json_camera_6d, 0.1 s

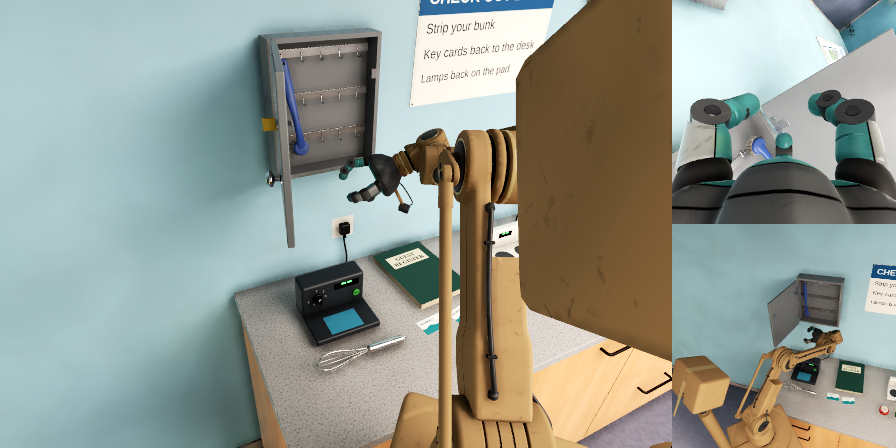R 42 -87 1030, -88 43 17, -36 -41 -83, 57, tips 0 -39 119, 34 19 119, -34 20 119. Camera 919, 0 -84 -54
{"arm": {"position": [0.042, -0.087, 1.030], "rotation": [0.290, 0.801, -0.524, -0.364, -0.414, -0.834], "gripper": 0.057, "thumb": [0.000, -0.039, 0.119], "index": [0.034, 0.019, 0.119], "middle": [-0.034, 0.020, 0.119]}}

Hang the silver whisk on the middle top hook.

{"arm": {"position": [0.054, -0.061, 1.030], "rotation": [0.129, 0.584, -0.801, -0.526, -0.645, -0.555], "gripper": 0.059, "thumb": [0.000, -0.040, 0.120], "index": [0.035, 0.020, 0.120], "middle": [-0.035, 0.020, 0.120]}}
